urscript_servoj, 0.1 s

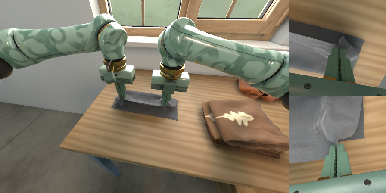R joints 118 13 -80 92 141 -126 -57, 540 -9 863, 0 -1 -100, 3 -100 1, 2. L joints 129 40 -92 107 -114 115 -150, 542 166 867, 0 -1 -100, -1 100 -1, 2. Torso joints 102. Base. Head 12 43. Camera 269 17 1134, 72 15 -68, 20 -98 0
servoj([2.0678, 0.2182, -1.4003, 1.6046, 2.4644, -2.2061, -0.9892]) # right
rq_move(250) # right
servoj([2.2461, 0.7008, -1.6123, 1.8670, -1.9853, 2.0072, -2.6253]) # left
rq_move(251) # left
set_torso([0.102])
set_base([0.000, 0.000, 0.0000])
set_head([0.2013, 0.7520])

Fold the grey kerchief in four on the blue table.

servoj([2.0940, 0.1942, -1.3930, 1.5140, 2.4897, -2.2378, -1.0314]) # right
rq_move(255) # right
servoj([2.2803, 0.6666, -1.6260, 1.7730, -1.9728, 2.0334, -2.6976]) # left
rq_move(255) # left
set_base([0.000, 0.000, 0.0005])
